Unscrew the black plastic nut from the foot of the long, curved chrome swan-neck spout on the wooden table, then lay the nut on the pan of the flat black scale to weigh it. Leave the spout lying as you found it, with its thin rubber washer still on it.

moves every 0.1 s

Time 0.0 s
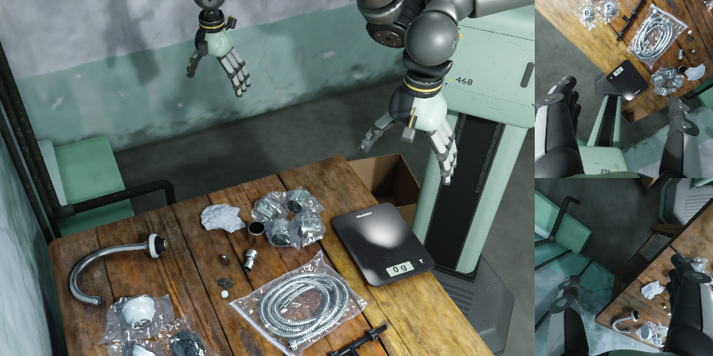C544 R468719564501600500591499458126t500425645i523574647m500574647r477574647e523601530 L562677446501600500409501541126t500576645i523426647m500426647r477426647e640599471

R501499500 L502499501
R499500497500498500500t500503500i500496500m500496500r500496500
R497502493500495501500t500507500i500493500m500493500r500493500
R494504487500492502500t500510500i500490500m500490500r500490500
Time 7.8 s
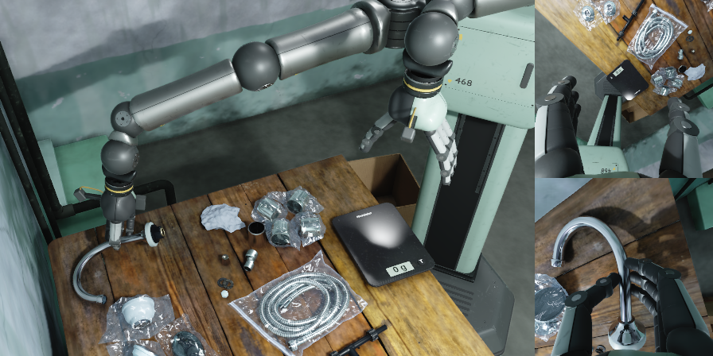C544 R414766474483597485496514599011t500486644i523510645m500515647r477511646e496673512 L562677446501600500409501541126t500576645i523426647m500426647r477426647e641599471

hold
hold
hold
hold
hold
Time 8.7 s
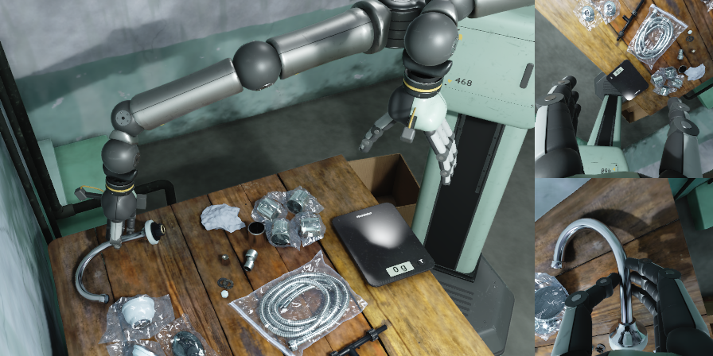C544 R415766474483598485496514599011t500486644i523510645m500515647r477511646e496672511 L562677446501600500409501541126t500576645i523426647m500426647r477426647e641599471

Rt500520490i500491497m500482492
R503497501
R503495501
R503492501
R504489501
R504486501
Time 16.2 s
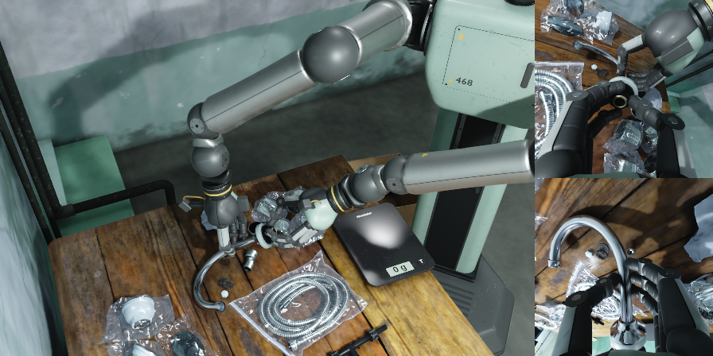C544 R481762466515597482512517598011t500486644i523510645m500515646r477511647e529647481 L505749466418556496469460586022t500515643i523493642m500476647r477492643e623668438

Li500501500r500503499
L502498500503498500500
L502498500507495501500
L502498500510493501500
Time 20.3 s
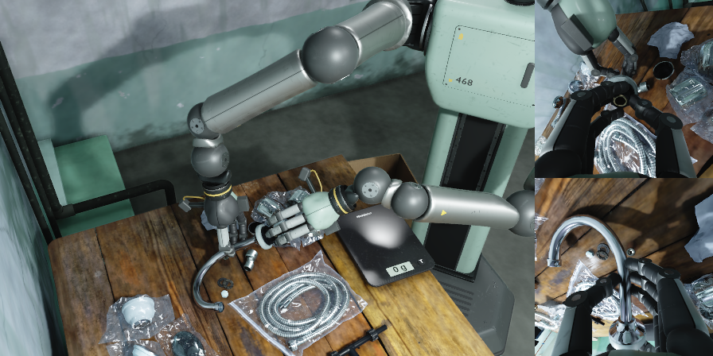C544 R480762466515597481513517598011t500486644i523510646m500515646r477511646e529647481 L505749466417556496535557574021t500515645i523497642m500476647r477495643e639739470

L501498501523484501500e498498499
L501498500513492500500
hold
hold
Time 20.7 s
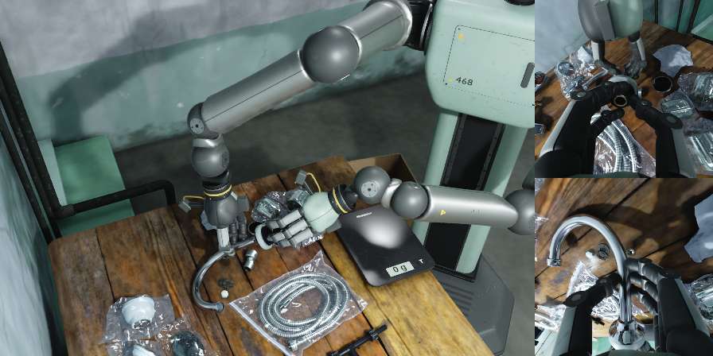C544 R480762466515597481513517598011t500485644i523510645m500514646r477511646e529647481 L505749466417556497523539589021t500515645i523498642m500476647r477495643e638739471

hold
L502498500500499500500t500489496m500515496r500501500
L503497499501499500500t500501500m500501500r500501500
L503497499499500500500i500499500m500499500r500499500
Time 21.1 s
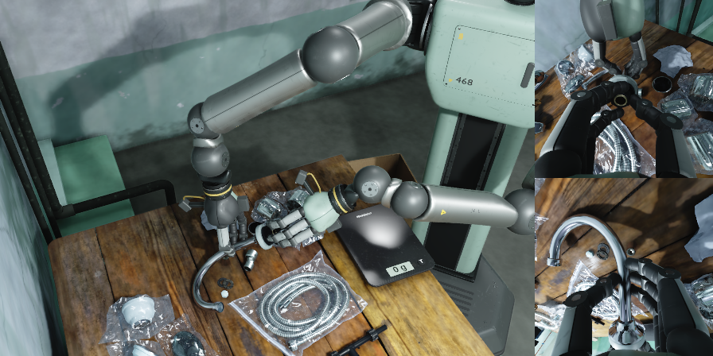C544 R481762466515597481513517598011t500485644i523510645m500514646r477511646e529647481 L505748466418557496522538590023t500516645i523498642m500476648r477495644e638739471

L502498500496502500500
L502499500491506500500t500500499i500498500m500499499r500498499
L501498500485511500500i500498500r500498500
L501497500473519500500t500504499i500493501m500496500r500494501e501483469
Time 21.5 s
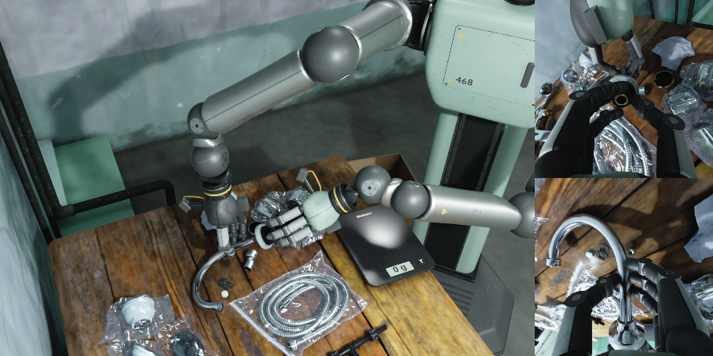C544 R480762466515597481513517598011t500486644i523510646m500515646r477511646e529647481 L505748466417556496533553578027t500519645i523496642m500474647r477493643e639737467

L501498501461526499500t500508500i500484504m500493500r500486503
L501498500456530499500t500512500i500481504m500492500r500483503
L501498501455531498500t500511499i500484503m500496499r500485502
L501498501455531498500t500505499m500499499r500491501
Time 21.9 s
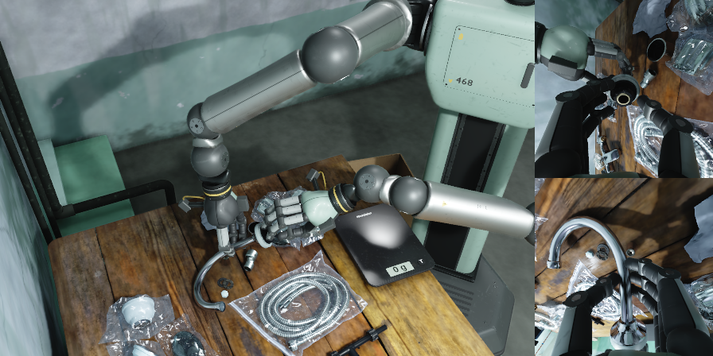C544 R480762466515597481513517598011t500486644i523510645m500515646r477511646e529647481 L505748466417556496554581520044t500529645i523479645m500467647r477478646e639725451

L501498502456530498500t500501500i500495501m500502500r500495501
L501498502456530499500t500498501i500497501m500502500e493460474
Ri500497500m500477488r500485492 L501498502456531499500m500503500
L501499501455530498500m500503500
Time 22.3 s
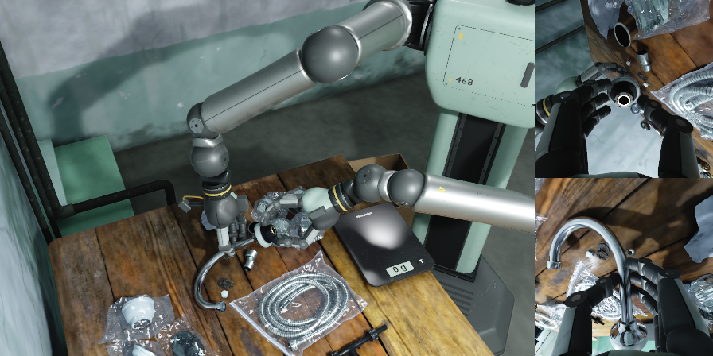C544 R480762466516597481512517598011t500486644i523510646m500515646r477511646e529647481 L505748466417556496547566442043t500530645i523474647m500469647r477474647e637708439

L501499501456529498500t500499500m500503500
L501498501457530498500m500503500
L501499502456530498500e487457493
L501499502455530499500
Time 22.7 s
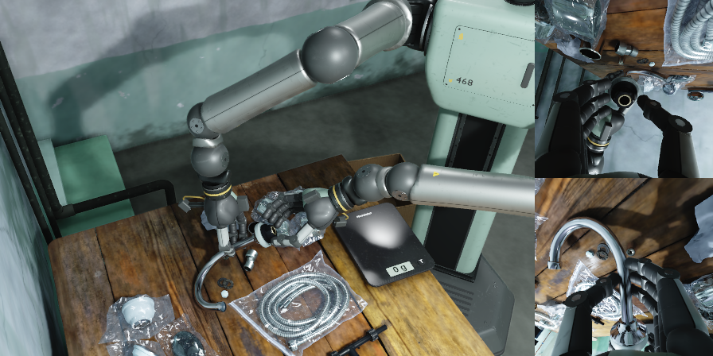C544 R480762466516597481512517598011t500486644i523510646m500515646r477511646e529647481 L506748466417556496505501400038t500529645i523473647m500473647r477473647e632690434

L501499501456530499500
L501499501456530498500
L501499502456529498500e483460508
L502499501455530499500e485466510
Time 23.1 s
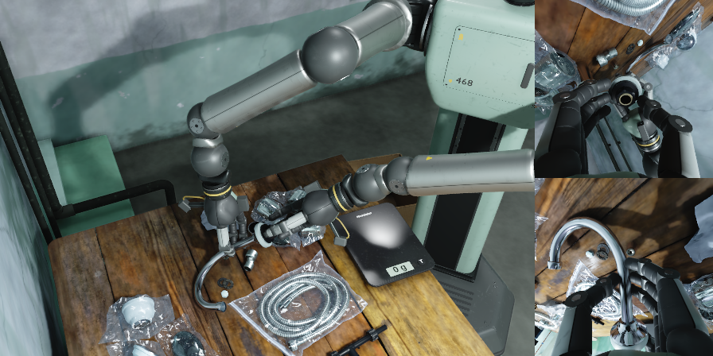C544 R480762466516597481512517598011t500486644i523510646m500515646r477511646e529647481 L506749466417556496463440429038t500529645i523473647m500473647r477473647e626673436

L502499500456530499500e492482506
L501499500456530498500e497494503
L501499500456529498500e499501501
L501499500455529499500e499501501
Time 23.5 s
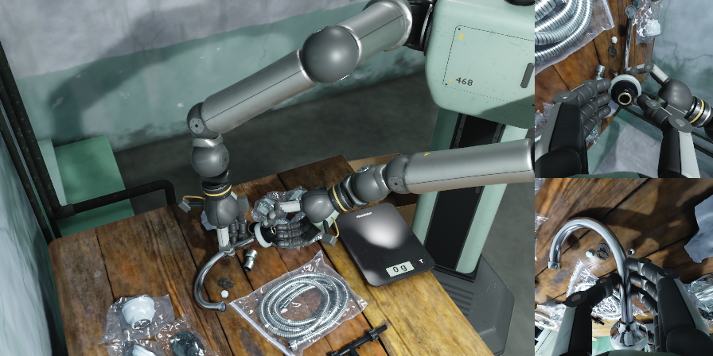C544 R480762466516597481512517598011t500486644i523510646m500515646r477511646e529647481 L506749466418557496443418502038t500529645i523473647m500473647r477473647e624667438

L501499500455530499500e500502500
L500499500455530499500e500500501
L500500500458528499500t500498500i500502500m500502500r500502500e499502501
L500499501466523499500t500494500i500505500m500505500r500505500e498502501
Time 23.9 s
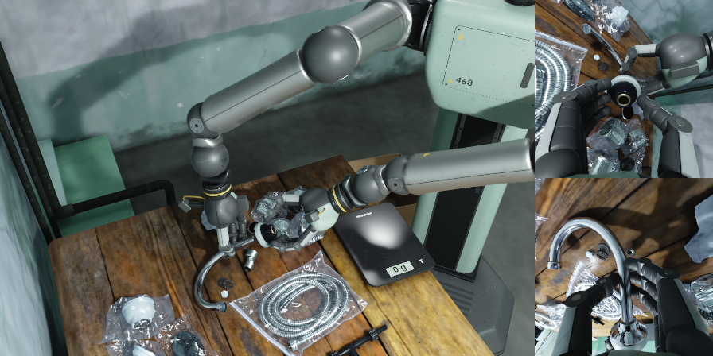C544 R480762466516597481512517598011t500486644i523510646m500515646r477511646e529647481 L505749466417556496459444572036t500528645i523474647m500474647r477474647e623667438

L501499500477515499500t500491500i500509500m500508500r500509500e499503500
L501498501489507500500t500489500i500511500m500510500r500511500
L501498502498501500500t500488500i500512500m500512500r500512500
L501498503502499500500t500496498i500501499m500502499r500501499
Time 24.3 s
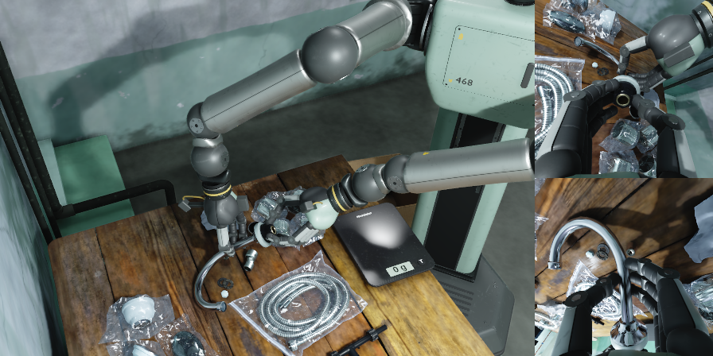C544 R480762466515597481512517598011t500486644i523510646m500515646r477511646e529647481 L505749466418556496465456583024t500520646i523484647m500479648r477485647e623667438

L500498502505497501500t500488494i500502497m500508496r500502497
L500498501512492501500t500480489i500505496m500514494r500505496
L501498500520487501500t500479489i500507496m500516494r500507496
L501498500530480501500t500479491i500508498m500520494r500508498
